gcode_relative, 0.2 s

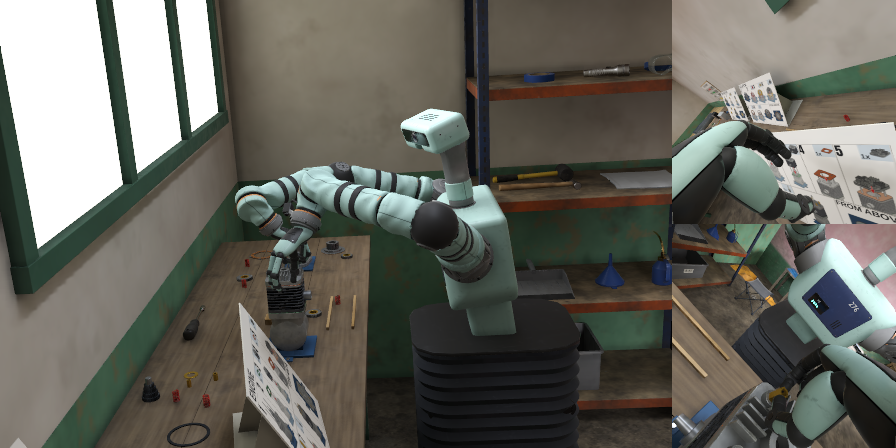R 477 -3 222, 0 -1 -100, -100 -5 0, 0, tips 15 30 90, 15 48 91, 6 38 53. L 448 402 330, 9 2 -100, -49 -87 -6, 44, tips 13 -10 105, 18 -67 105, 4 -68 105. Base. Camera 224 1893 886, 7 -96 -28, -100 -5 -7

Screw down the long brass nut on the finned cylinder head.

T1 G91 G1 X0.8 Y0.2 Z-0.2 A0.3 B0.2 C-16.8 S0.1
T2 G91 G1 X0.1 Y-0.4 Z0.1 A0.0 B0.0 C0.0 S44.5
